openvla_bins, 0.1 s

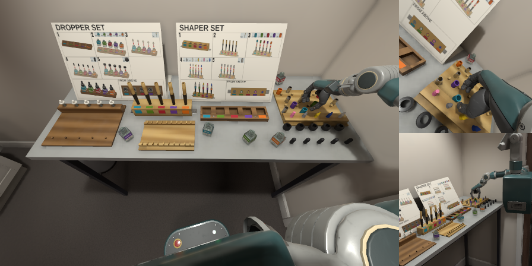R 443 -118 635, 1 55 84, -15 -82 54, 31, tips 15 24 125, 24 70 126, 7 70 125, -10 40 66, -21 39 59. Base. Camera 533, 0 -55 -83

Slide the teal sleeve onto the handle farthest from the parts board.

128 132 135 128 128 128 64 128 132 128 128 124 128 129 125 128 128 128 128 128 128 128 128 128 128
